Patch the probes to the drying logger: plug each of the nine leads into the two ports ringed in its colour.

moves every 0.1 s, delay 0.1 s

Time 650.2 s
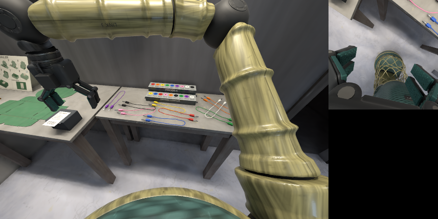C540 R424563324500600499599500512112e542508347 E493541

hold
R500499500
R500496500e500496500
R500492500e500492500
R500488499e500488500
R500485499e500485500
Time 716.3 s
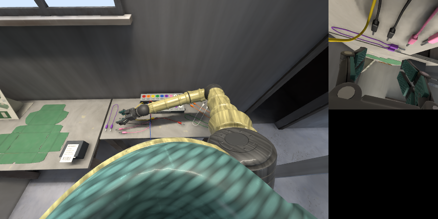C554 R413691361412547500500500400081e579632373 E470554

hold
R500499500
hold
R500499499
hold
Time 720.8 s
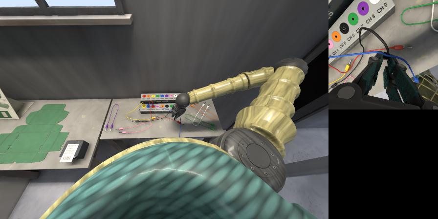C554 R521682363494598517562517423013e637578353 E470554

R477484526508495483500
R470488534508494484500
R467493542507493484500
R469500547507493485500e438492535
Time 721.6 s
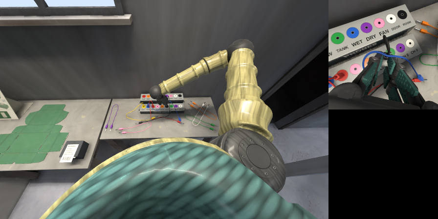C554 R503682393530588537578500437013e592572383 E470554

R500505502
R501500499
hold
hold
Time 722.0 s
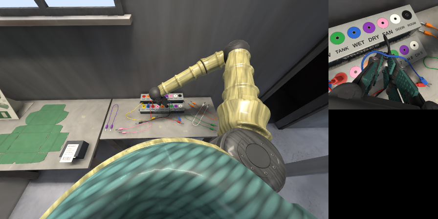C554 R502685394530587538578500438013e588573384 E470554

hold
hold
hold
R499505499
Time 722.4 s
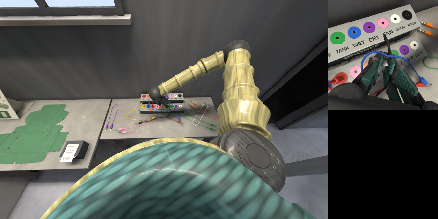C554 R502685394530588538578500438013e588573384 E470554

R499511499499500499500
R499513499
R499511499
R500508499
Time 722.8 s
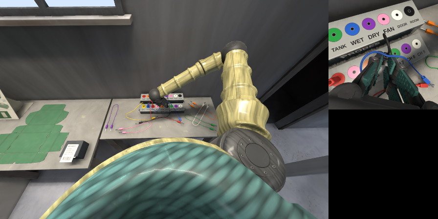C554 R502688394531587537578499438013e586574385 E470554

hold
R500500500
Re500502500
hold
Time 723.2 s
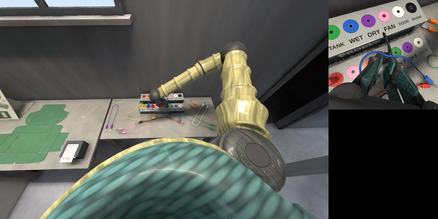C554 R502690394530588537578499438013e586575385 E470554

R500499500500500500500
R500500500495500504500
R500501500490500508500
R501501499487500510500
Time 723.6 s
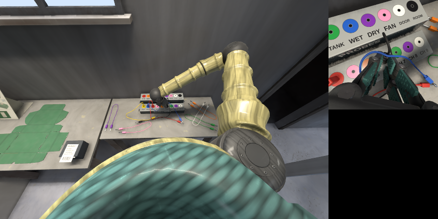C554 R502690394527590533578499438013e588575384 E470554

R500502499487500511500
R500508499491500508500
R500515499e505510497
R499521499
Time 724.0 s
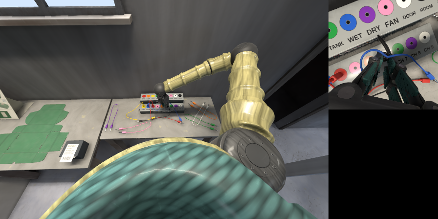C554 R502690395516597520578500438014e597574381 E470554

R500520500
R500515500498500501500
hold
hold
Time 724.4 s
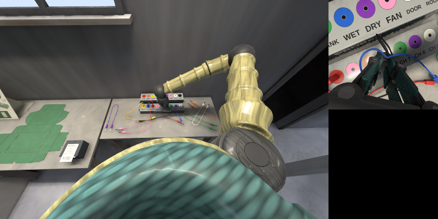C554 R502694395517596521578500438013e596577382 E470554

hold
R501506500
R501501500497500501510
R501500500
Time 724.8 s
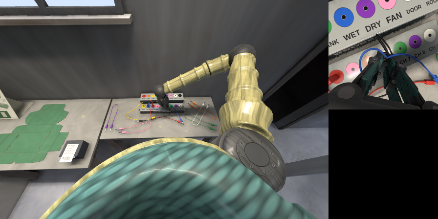C554 R502694394517597520578500438013e596577382 E470554

hold
hold
R499499498
R494498492
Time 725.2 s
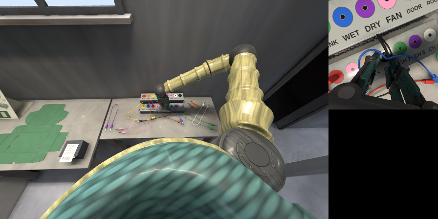C554 R502694394516597519578499438023e597576381 E470554

R488497484
R484496480e488502505
R485493481e490503504
R488480485
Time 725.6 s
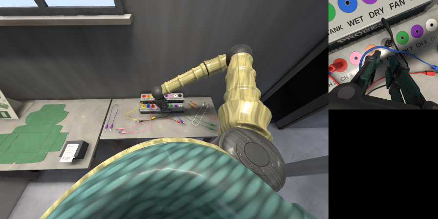C554 R497693388516597518578499438023e593578382 E470554

R490467489500500501540
R487467489498502505540
R482477487495505509540
R475486485493507512538
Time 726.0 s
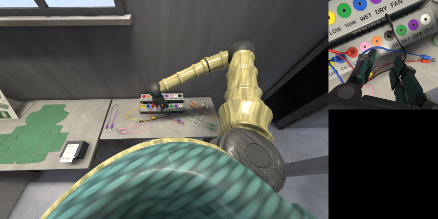C554 R492681382512598516577502436054e593573383 E470554

R470491483493509514500e504507499
R467494481493509515500
R468495481493509515500
R468496481492509515500
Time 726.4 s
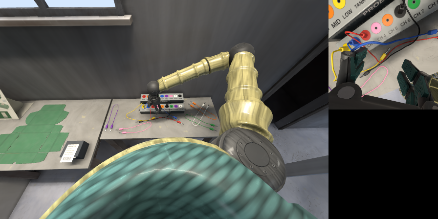C554 R479678375493600506567509426080e595575382 E470554

R467498480492508515500
R468500480493508515500e500517499
R468501481493509515500
R469502481493509516500
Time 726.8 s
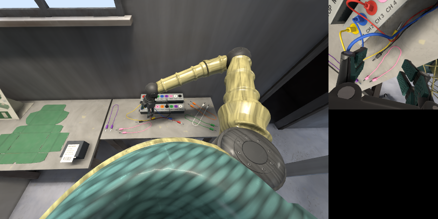C554 R465678366473596498554513417080e594581382 E470554

R469503481492509516500
R469503481492508515500
R469504481493508515500
R469505481493509516500e497529498
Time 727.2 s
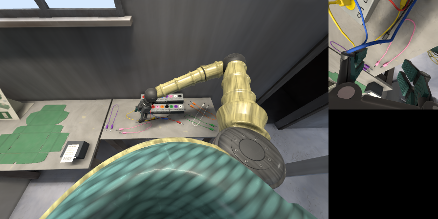C554 R451679358452587492539514409080e592588382 E470554

R471507481493509516500e498535496
R471507481493509516500e498539494
R471507481493509515500e497542492
R471511480493509515500e496548489
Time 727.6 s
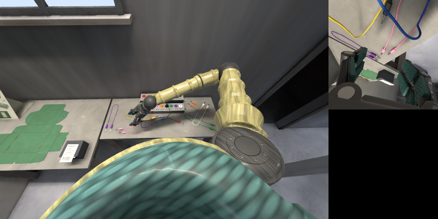C554 R438680350433574492524511403080e590600381 E470554

R471512481493509516500e494547488
R472514482493509516500e493548486
R473516482493508515500e494553481
R479518485495507512500e496550479
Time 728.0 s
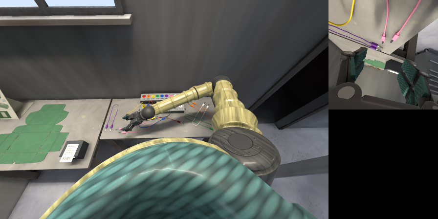C554 R426685343418557495509504400080e587619377 E470554

R486517489496505509500e499543479
R493511494498503505500e502528485
R498505498e502512493
Re501502498
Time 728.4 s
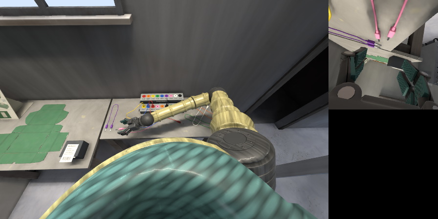C554 R421690339412548498503500400080e585635370 E470554

hold
hold
hold
R500510499500500501460
R500520498500499501460
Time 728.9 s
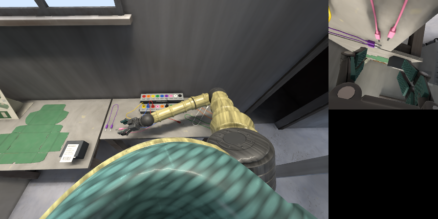C554 R421691339412548498502500400080e585636369 E470554

R500528498500499500460
R499528499500500500465
R500523498500500500500
R500516499
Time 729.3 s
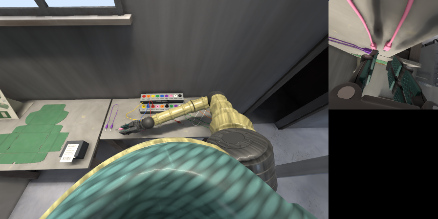C554 R421701338412547497503500400029e585642366 E470554

R500509500
R500505500
R500502500
hold
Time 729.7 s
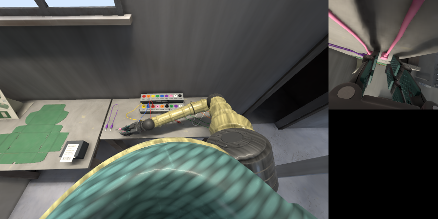C554 R421706338412546497503500400029e585645364 E470554

hold
R500502500500500499490
R500502500500500499490
R500502500501500500474
hold
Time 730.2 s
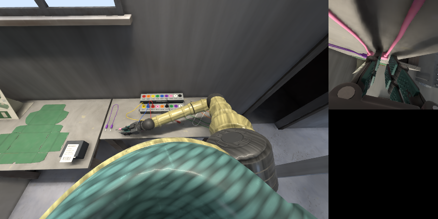C554 R421706338412547497504499400020e585644365 E470554

hold
R500502501500500499500
R501495502501499498500
R504483504503498496500
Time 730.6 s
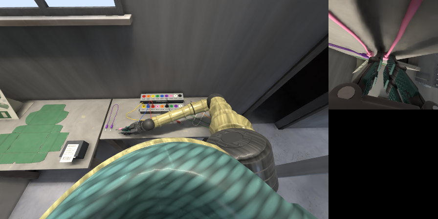C554 R421706338411546497504500400013e585645364 E470554

R507473506505496494500e496461525
R510473508506494490500e495452528
R513476511508492488500e493448527
R514480512508492488500
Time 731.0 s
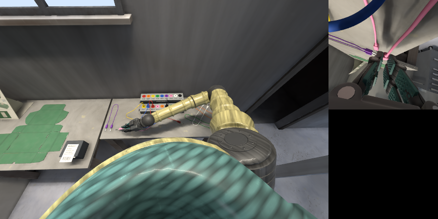C554 R424696341416554496509506401013e584630373 E470554

R514484511507492489500
R516485513508492488500
R518486515508492488500
R519486515509491487500
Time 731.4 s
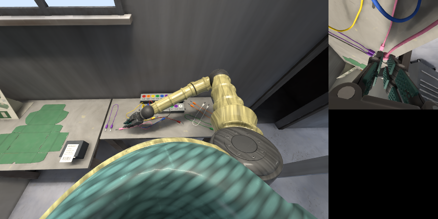C554 R431689346427568494523516404013e581608382 E470554

R521487516509491487500e490446511
R522488517509491486500e490449508
R522490517509491486500e490452506
R522490517510491486500e491457505
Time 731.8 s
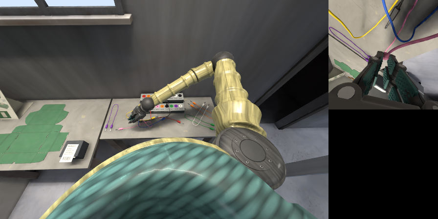C554 R440684353441580495538523410013e578585387 E470554

R521491517510491486500
R521491517510491486500
R522492517510491486500e492470500
R522492518509491486500
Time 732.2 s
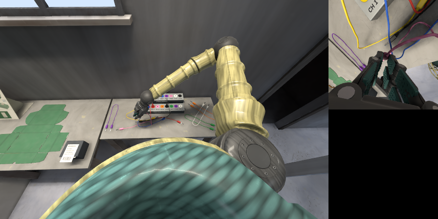C554 R449680361458591501554526420013e575569388 E470554

R523493519509491486500
R522493518510491486500
R522494518510491486500
R522495519510491487500e493481499
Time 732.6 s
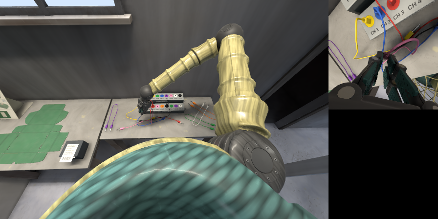C554 R459676369476597509570524432013e573557388 E470554

R522497520510491487500e492484499
R522499521510491486500e490485500
R521499522510491486500e487485499
R521501522510491486500e487486500
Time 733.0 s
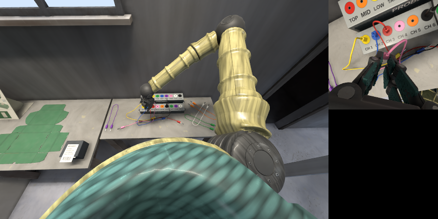C554 R469676377492597521582519446013e570550387 E470554

R520504522510491487500
R519508523510491487500
R519513523510492487500
R514516518509493489500
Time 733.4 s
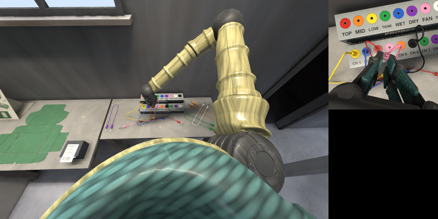C554 R478678387506594535591509460013e565546387 E470554

R509518510507494491500
R504513504
R501506501502499498500
hold
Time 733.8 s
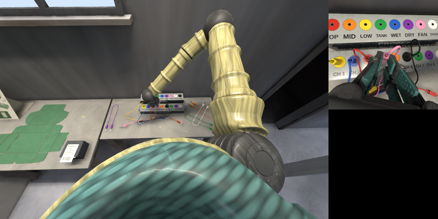C554 R483685393515588544595500468013e557547389 E470554

hold
R500505500499500500500
R500510500
R500513500e499511502
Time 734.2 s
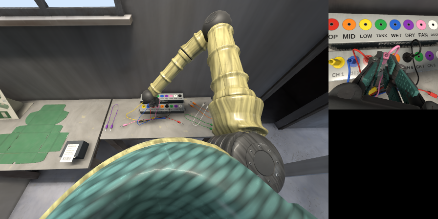C554 R483686393515588545595500468013e556548389 E470554

R500512500
hold
R500501500
hold
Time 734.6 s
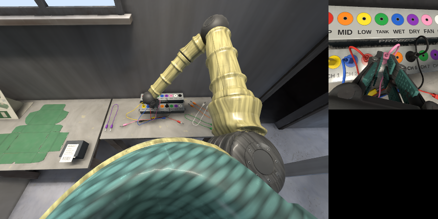C554 R483690393515588544595500468013e555551389 E470554

hold
R500501500494500502500
R500501500487500504500
R500501500484500506500
R500502499485500505500
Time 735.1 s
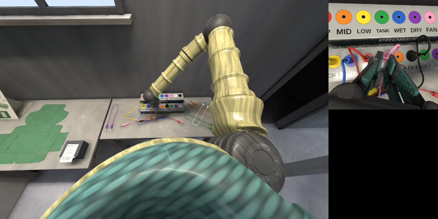C554 R483690393513592536595500468013e559550389 E470554

R500509499490500503500
R500516499
R500520499
R500520500
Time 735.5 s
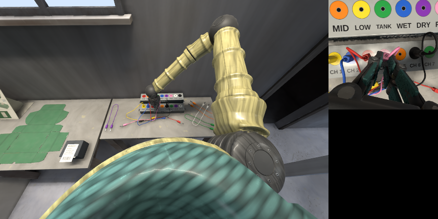C554 R483692393508597523595500468014e564551389 E470554

R501516500
R501511500498499501500
hold
hold
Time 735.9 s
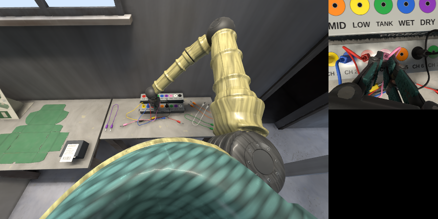C554 R483694394508597525595500468013e562553390 E470554

R501506500e505506500
R501501500498500500510
R501500500498500500500
hold
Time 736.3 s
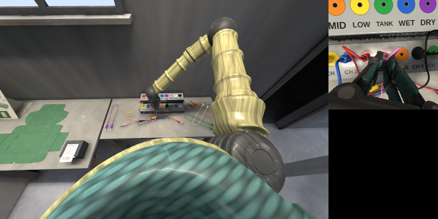C554 R483694393508597524595500468015e564553389 E470554

hold
R499499497
R496497490
R493491482
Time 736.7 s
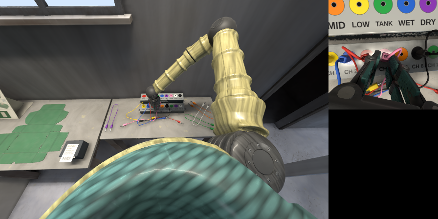C554 R483694393508597523595500468023e564553389 E470554

R493475481
R496461485500499500500e510477494
R505466492498495497500
R515481497496491493540
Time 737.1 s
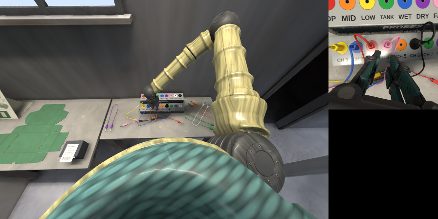C554 R481684386507597523595500469023e565547387 E470554

R522491500495488491540
R526494501495486490540
R529495501495485489540
R531496502495485489518e508492496
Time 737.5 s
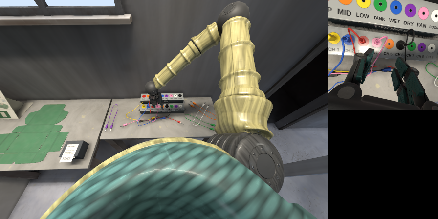C554 R490679385515597519598487486062e569540385 E470554

R530497502495486489500e507492496
R530498503495486489500e505492496
R529498503495486488500e503492497
R528498503495486489500
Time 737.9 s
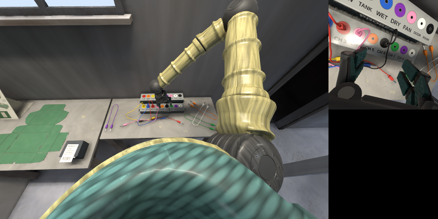C554 R503677386526595516595472510080e572536383 E470554

R528499503495485489500
R529500503495485489500
R529499504495486489500
R529499504495486489500
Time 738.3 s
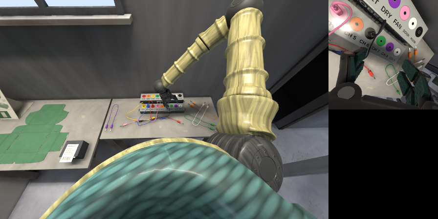C554 R516677388538591516585459533080e574533382 E470554

R529500503495485489500e499496499
R528500503495485489500e498497499
R528500504495485489500e496496499
R526500504495487489500e495496500
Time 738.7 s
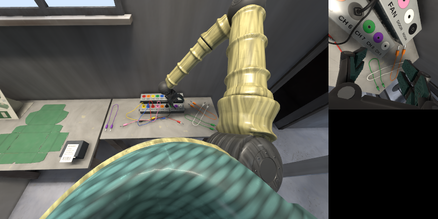C554 R529677390548586518568451554080e574531381 E470554

R515499502497492493500
R504500501
R500500500
hold
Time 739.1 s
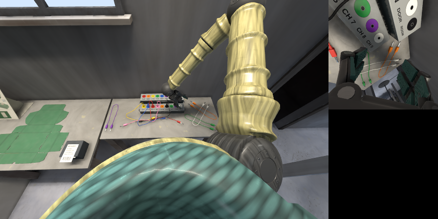C554 R536677391554582521555447565080e573530381 E470554

R502499500500499499500
R512500501498494496500
R522501503496489492500
R527501504495486490500
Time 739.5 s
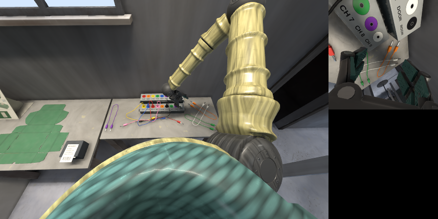C554 R538677391555580522551447568080e573530381 E470554

R527501505495485489500
R527501505495485489500e493498500
R527501504495485489500e494499501
R527501504495485489500e492499501
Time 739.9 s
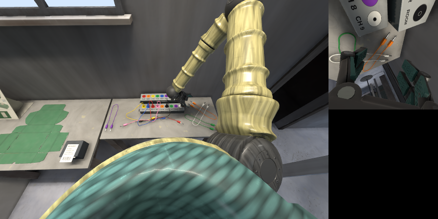C554 R550678393562573528526447580080e570528380 E470554

R527502504495485489500
R526503504495485489500
R526502505495486490500
R526503505495486490500e491503503
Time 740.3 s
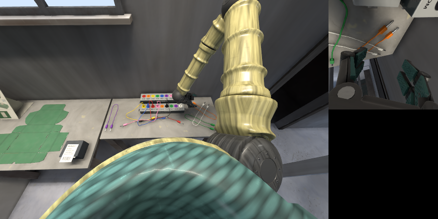C554 R562678395565566537499452587080e566527381 E470554

R526503504495485489500e491505504
R526504504495485489500e489506504
R525504504495485489500e488506504
R525504504495485489500
